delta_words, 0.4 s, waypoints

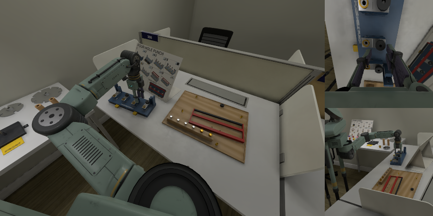R -150 469 509, 0 100 0, 38 0 92, 38. Base. Head 12 48. Camera 543, 0 74 67, 100 0 0

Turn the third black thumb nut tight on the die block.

R left 41 away 13 tipaway 0 B500500500
